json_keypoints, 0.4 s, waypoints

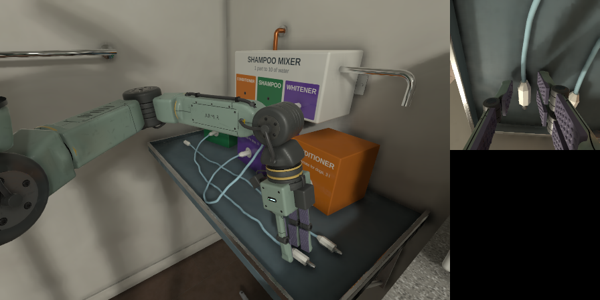R 557 -303 25, -6 -25 -97, 97 -25 0, 33. Base. Camera 228 -376 382, 73 53 -43, 58 -82 -2
{"arm": {"points": [564.4, -273.4, 140.9, 531.4, -296.5, 24.9, 582.3, -309.5, 24.9]}, "base": [0.0, 0.0, 0.000]}

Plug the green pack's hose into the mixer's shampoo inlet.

{"arm": {"points": [564.6, -273.1, 137.5, 531.5, -296.7, 21.5, 582.5, -309.7, 21.6]}}
